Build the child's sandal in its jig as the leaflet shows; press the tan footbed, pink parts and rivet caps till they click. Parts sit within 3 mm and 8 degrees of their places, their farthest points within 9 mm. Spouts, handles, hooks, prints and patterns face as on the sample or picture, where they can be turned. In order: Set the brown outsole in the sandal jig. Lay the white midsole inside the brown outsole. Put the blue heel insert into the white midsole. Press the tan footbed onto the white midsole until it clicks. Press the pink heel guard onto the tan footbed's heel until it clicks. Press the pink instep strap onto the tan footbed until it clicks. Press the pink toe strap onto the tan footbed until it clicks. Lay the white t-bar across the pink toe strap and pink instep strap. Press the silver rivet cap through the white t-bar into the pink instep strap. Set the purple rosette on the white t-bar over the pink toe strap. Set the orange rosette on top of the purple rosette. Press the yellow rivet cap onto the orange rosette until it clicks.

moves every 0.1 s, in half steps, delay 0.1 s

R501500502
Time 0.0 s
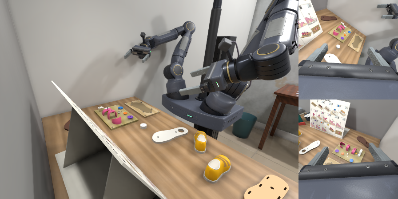C521 R476527471461539417408487537110e569480545 L532536375429539559548466581110e615473394

R501496502 L501496502
R500486500e500486500 L501486502e500486500
R500472500e498472501 L501472502e500472500
R501460502e500460500 L500460500e500462500
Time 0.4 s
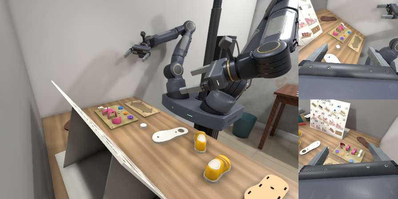C521 R476524471461539417408486537110e569478545 L532533375429539559548466581110e615471394

R501452502e503458498 L501452502e501458502
R501448502e503458498 L501448502e502456503
R501452502e502460499 L501452502e502458503
R501456502e500460500 L500456500e500460500
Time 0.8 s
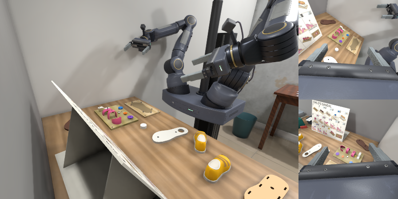C521 R476513471461539417408487537110e570469545 L532523375429539559548466581110e616462394

R500456500e500458500 L500456500e500458500
R500462500e498458501 L501462502e499460498
R501462502e498458501 L501460502e499458498
R501458502e500458500 L501458502e500458500
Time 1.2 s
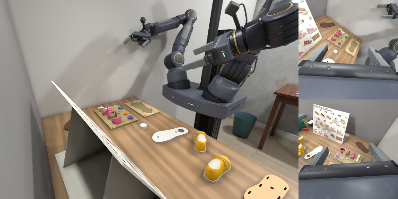C521 R476505471461539417408487537110e570459545 L532514375429539559548466581110e616452394

R501458502e500460500 L501458502e500460500
R500456500e500458500 L500458500e500458500
R501460502e498458501 L500460500e499458498
R501458502e500458500 L501458502e500458500
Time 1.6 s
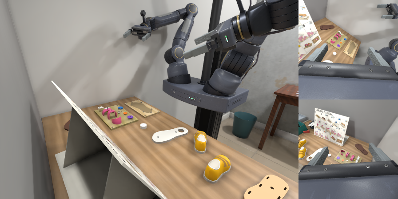C521 R476495471461539417408487537110e570450545 L532505375429539559548466581110e615443394

R501460502e498460501 L501460502e500460500
R500468500e494458502 L501468502e498460497
R500484500e494470502 L500482500e496472495
hold
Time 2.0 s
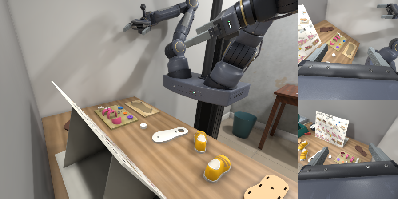C521 R476489471461539417408486537110e569442545 L532499375429539559548466581110e615435394

R501498502
hold
hold
hold
E493504
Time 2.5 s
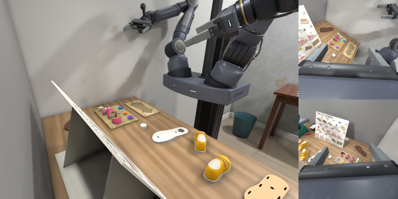C521 R476489471461539417408487537110e569442545 L532499375429539559548466581110e615436394

E470516
E438534
E410549
E397556
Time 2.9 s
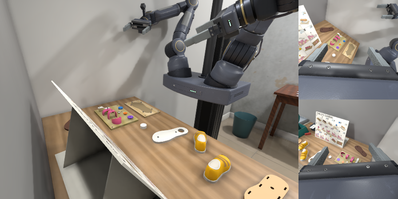C521 R476489471461539417408487537110e569442545 L532499375429539559548466581110e615436394

E405551
E433537
hold
hold
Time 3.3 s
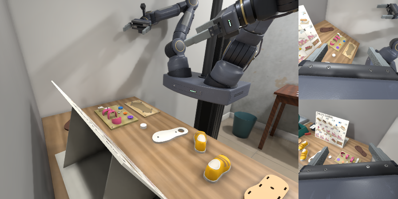C521 R476489471461539417408487537110e569442545 L532499375429539559548466581110e615436394

hold
hold
hold
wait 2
B503505499
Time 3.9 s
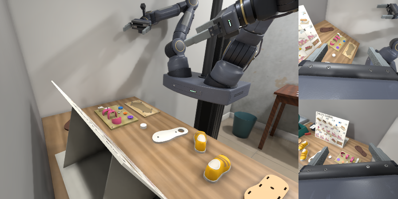C521 R476489471461539417408487537110e569442545 L532499375429539559548466581110e615436394

B510517496
B518531492
B524540489
B525541489
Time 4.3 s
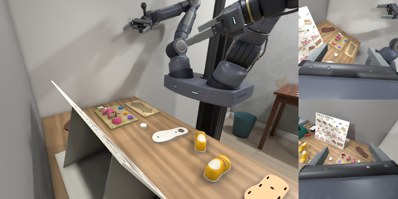C521 R478489461459539417409486539110e572442532 L532498363430539560550466580110e615436380

B521534491
L499498508 B513521495
hold
hold
